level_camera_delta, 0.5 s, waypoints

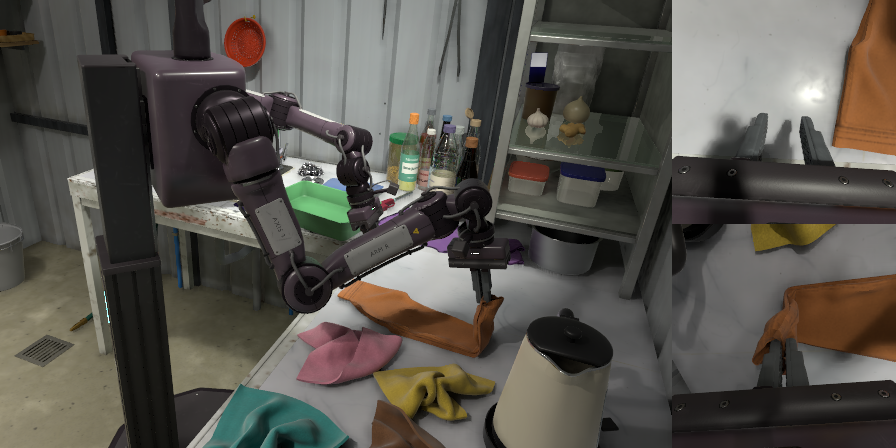R 325 558 893, 24 97 -10, -86 26 45, 4. L 133 608 1183, 34 93 -15, -39 -1 -92, 34. Camera 676, 2 42 91, 100 -5 0

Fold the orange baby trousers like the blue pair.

R472509515497500494496 L500500500
